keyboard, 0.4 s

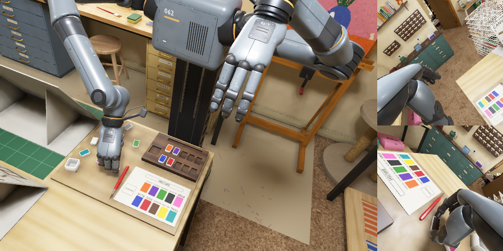R -141 713 509, 0 100 0, -7 0 -100, 15, tips 16 23 124, 25 65 125, 6 44 74, -13 40 66. L 122 288 396, 0 100 0, 43 0 90, 96, tips 17 13 122, 29 -106 123, 6 -107 125, -18 -107 121. Camera 742, 10 70 71, 99 -14 0

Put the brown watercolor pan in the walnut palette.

R> d38 r25 w4 e6 x14 thumb 0 1 0 index -1 -2 0 middle 0 0 -2 ring 0 0 -2
